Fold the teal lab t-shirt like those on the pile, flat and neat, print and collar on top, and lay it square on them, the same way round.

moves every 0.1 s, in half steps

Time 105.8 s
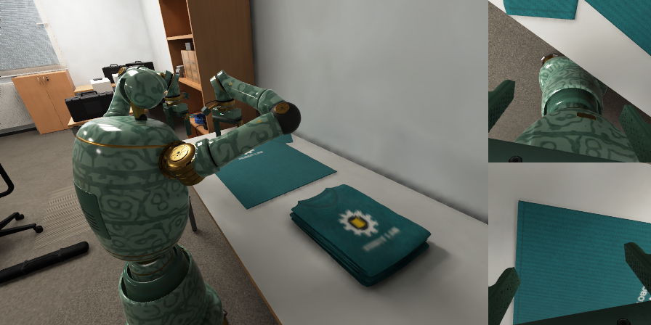C528 R481595471500600500422499562110e528559418 L424595503499600500579500438110e365537544

hold
R499500498 L499500498 B501504495
B504514483
B509527467
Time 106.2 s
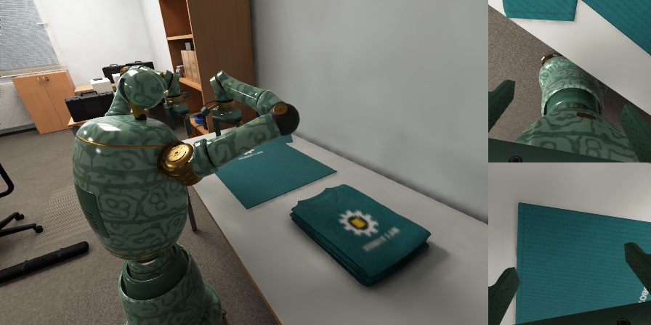C528 R481595471499600501424499565110e527559417 L424595504499600500576501436110e366537547

B514540451
R498498504 B518550439
B520555432
L500498500 B521557429
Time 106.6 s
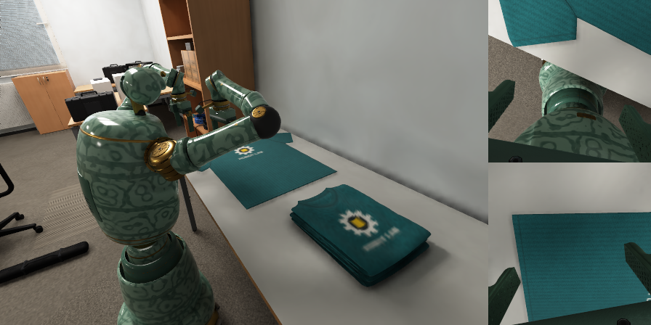C528 R477595474500600500437499577110e514559413 L427595517499600500564500423110e377537567

B521556432
B519550439
B515541450
B510529465
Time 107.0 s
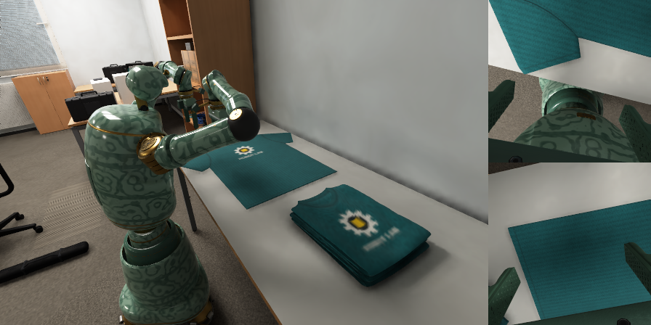C528 R474595477500600500450500587110e499559410 L432595528499600500550500413110e392537587

B504515482
hold
hold
hold
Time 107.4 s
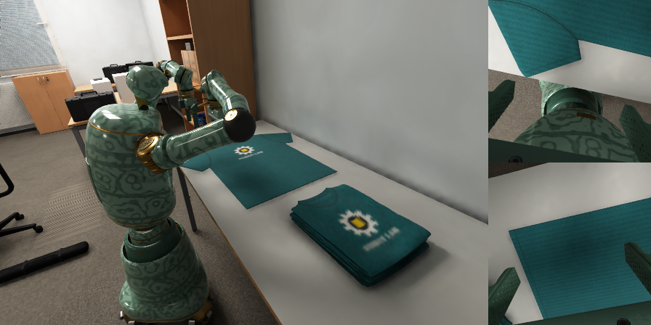C528 R474595477500600501452499588110e496559410 L433595528499600500548500413110e395537590

hold
hold
hold
hold
hold
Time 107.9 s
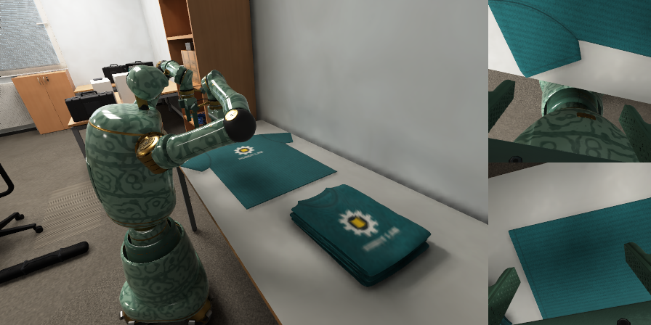C528 R474595477500600501452499588110e496559410 L432595529499600500549500413110e394537590

R506502497500504500500 L500502512500504500500
R514504492500508500497 L501506523500508500497
R523508488500514500500 L504508539500514500500
R529512484500518500496 L504512550500518500496
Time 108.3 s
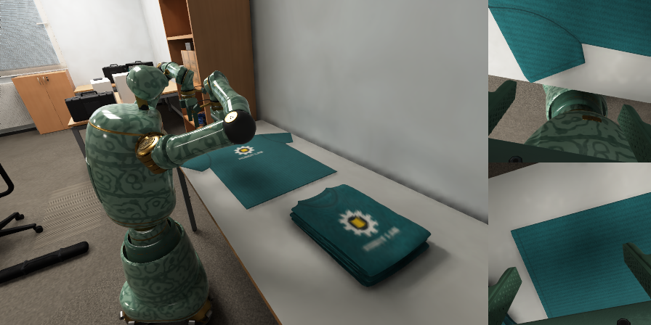C528 R477596476500600501457499590107e496560408 L433596533499600500543500410107e393540593

R536516481500522500500 L504516562500522500500
R541518480500526500496 L505520572500526500496
R546522475500530500500 L506522579502530501500
R549526475498534499496 L507526582503534499496
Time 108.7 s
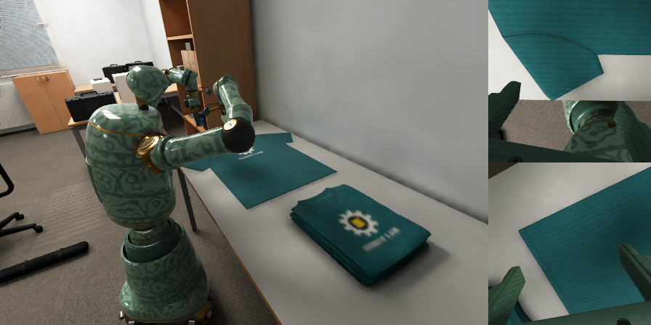C528 R484599472499600501472499596099e495564401 L434600546499600499529499404099e386550602

R548528476498536499500 L506528579503534499500
R545528477499534497496 L506530579501534498496
R542530478501534498500 L506532575500536500500
R540532479500534500496 L505532569502536501496
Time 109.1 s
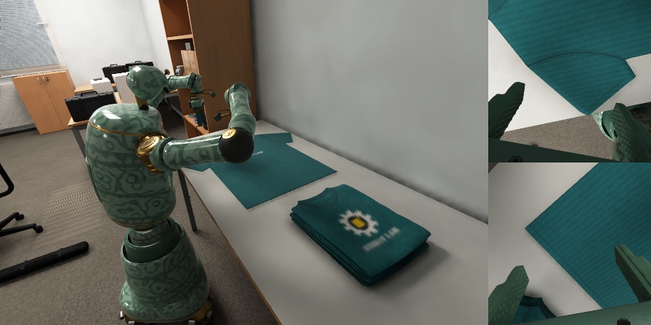C528 R495607467500600501500499600091e494568395 L436607564500600499500499400091e379562608

R539534480500534500500 L506534563503534499500
R536536481498534499496 L507536561503534499496
R533536482499534497500 L504538558500534500500
R530538483501534498496 L503538552500534500496
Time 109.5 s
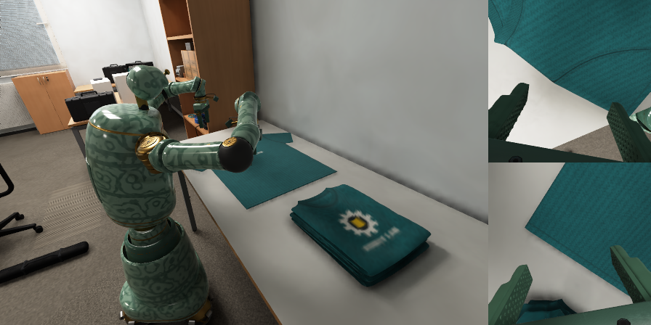C528 R504614463500600500525500597083e493573392 L437615577499600500475499403083e374571611

R527540485500536500500 L503540548501534498500
R526540487500536500496 L503542543503534499496
R525542489500534500500 L504544539502534501500
R520544488498534499496 L501544535500536500496
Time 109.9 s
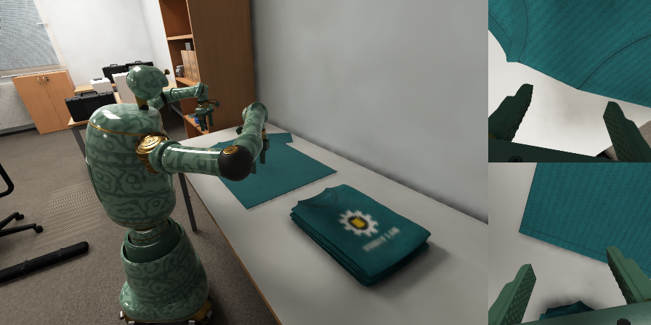C528 R509623460499600500549500587075e492578389 L438624586499600500452499412075e371578612

R518544489499534497500 L501544531501536498500
R514546492501534498496 L500548528501534498496
R513548493501534498500 L502548522501534498500
R510548494500534500496 L501550519500534500496
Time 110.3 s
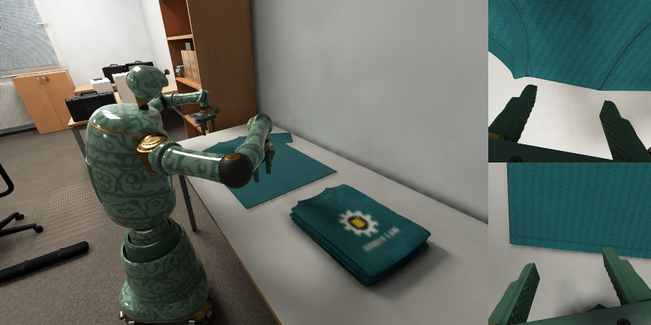C528 R513634458500600500569500572067e492583388 L438634592500600500431500428067e369585613

R507546495500532500500 L501546514500532500500
R506542497500528500500 L500544509500528500500
R504536497500524500500 L500538504501524498500
R501530498501520498497 L499532502501520498497
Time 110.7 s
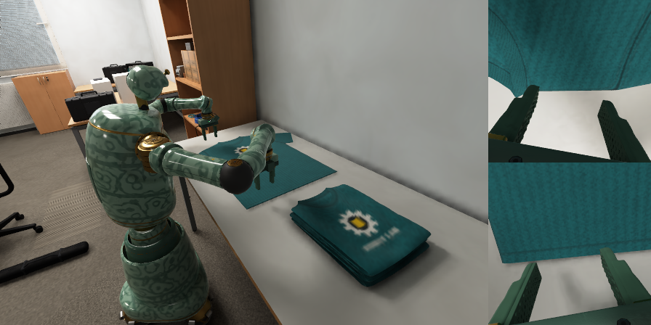C528 R514643458499600500583501556063e492587388 L438643595500600500417499444063e369590613

R498524499501516498500 L499522502500516500500
R498518499500510500500 L498516499500512500500
L500508500
R500502500500502500500
